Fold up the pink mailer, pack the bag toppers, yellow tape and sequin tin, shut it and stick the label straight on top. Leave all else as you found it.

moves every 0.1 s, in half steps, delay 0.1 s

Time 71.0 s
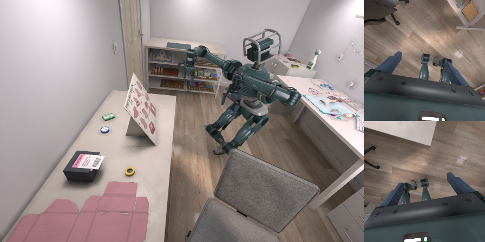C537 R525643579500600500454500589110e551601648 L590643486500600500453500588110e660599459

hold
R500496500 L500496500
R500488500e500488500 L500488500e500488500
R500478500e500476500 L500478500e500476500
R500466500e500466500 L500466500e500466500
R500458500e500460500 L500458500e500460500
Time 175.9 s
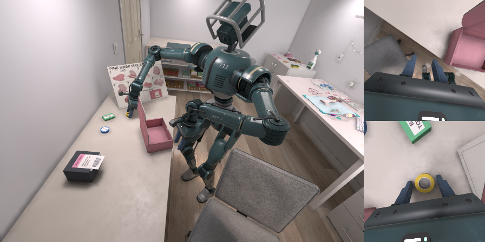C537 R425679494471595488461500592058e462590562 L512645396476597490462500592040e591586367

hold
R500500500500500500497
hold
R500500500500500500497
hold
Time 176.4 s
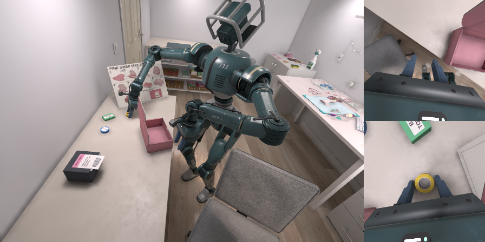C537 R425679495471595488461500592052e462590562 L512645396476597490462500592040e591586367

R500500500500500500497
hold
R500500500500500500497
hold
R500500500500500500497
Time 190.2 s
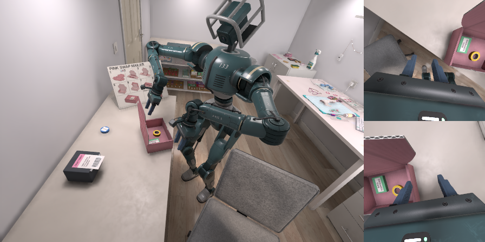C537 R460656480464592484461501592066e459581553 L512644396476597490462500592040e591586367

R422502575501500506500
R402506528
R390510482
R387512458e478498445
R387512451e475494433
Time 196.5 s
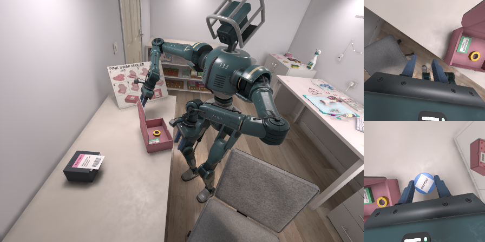C537 R449656492461590483461500592050e465579571 L512644396476596490462500592040e591586367

R543506388e464506371
R530506379e476504363
R527506380e490508367
R526520394e501518386
R520540413e509530404
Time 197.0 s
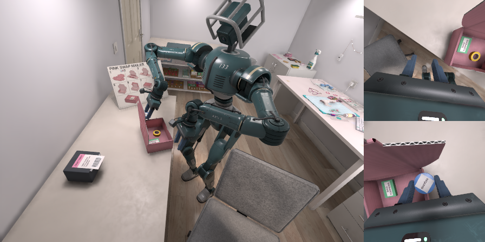C537 R462657460461591484461500592050e458583532 L512645396476597490462500592040e591586367

R511566449e510540441
R504584483
R500578500
R500556503498498499513
R499528502
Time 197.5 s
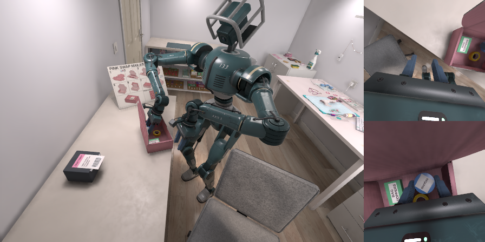C537 R464674451461591484461500592050e460592522 L512645396476597490462500592040e591586367

R499510502500500500500
hold
hold
hold
R500494500
R504462501
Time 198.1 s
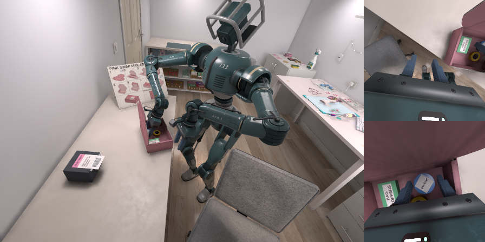C537 R464678451461591484461500592063e461595522 L512645396476597490462500592040e591586367

R507424504500500500497e490454515
R510408513e489444522
R510410526501500498497e491444529
R505434556504500495500
R504458586505500491497
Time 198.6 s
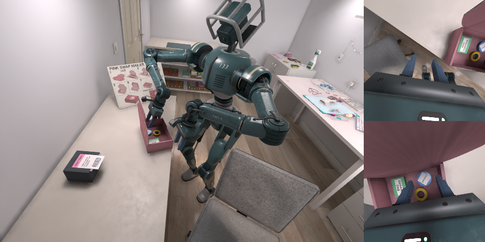C537 R466659454462591483461500592057e459584527 L512645396476597490462500592040e591586367

R504472602503500490500
R504474605503500490497
R504474605506500489500e517478611
R504474605506502489497
R504474605506502489500
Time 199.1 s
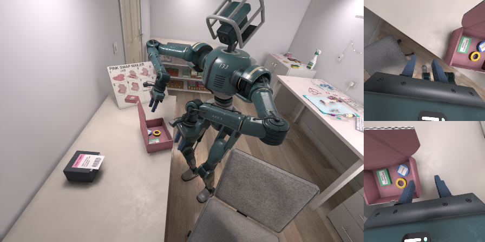C537 R467650480470594486460500592051e460577555 L512645396476597490462500592040e591586367

R505474600506500489497
R505484563
R502496523501500498497
hold
hold
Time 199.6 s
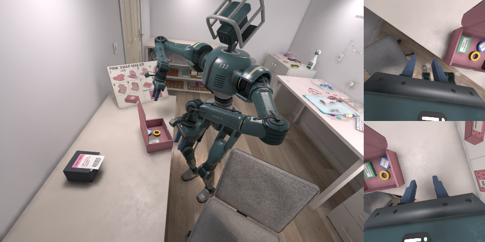C537 R468645499476597489460501592042e469577578 L512645396476597490462500592040e591586367

R497500500
R497500497 L501500498 B499500498
R495500493500498500500 L502500494500498500500 B498501496
R495500488500496500497 L505500491500496500500 B497502493
R491500482500496500500 L509500489500496500500 B497502490
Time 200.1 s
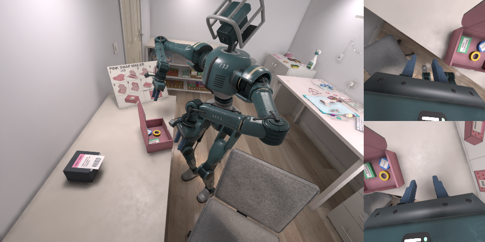C537 R468645499476597489461500592042e469577578 L512645396476597490462500592040e591586367

R490500477500496500500 L509500486500494500500 B496502487
R487500474500494500500 L510500485500494500500 B494503484
R485500471500492500500 L511500483500494500500 B493504482
R485500466500492500500 L513500480500492500500 B493504480
R483500465500492500500e484492464 L514500478500490500500 B493504479
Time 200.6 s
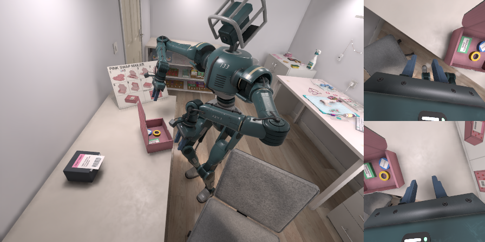C537 R468645499476597490461500592039e473576578 L512645396476597490462500592040e591586366

R481500464500490500500e485488470 L513500478500492500500 B492504478
R483498464500490500500 L513500477500492500500 B492505478
R484498463500492500500 L514500478500490500500 B492505478
R483500463500492500500 L514500478500490500500 B492504478
R483502466500492500500 L513500480500492500500 B492504479
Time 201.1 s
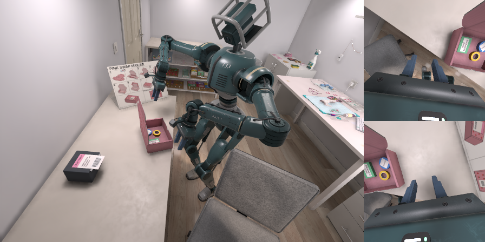C537 R468645499476597490461500592039e480574577 L512645395476597490461500592040e591585364

R485500470500492500500 L511500481500494500500 B493504481
R486500471500492500500 L510500483500494500500 B494503483
R487500474499494502500 L509500484500494500500 B495503485
R488500480499496502500 L507500488500494500500 B495503487
R492500485500496500500 L507500490500496500500 B496502490
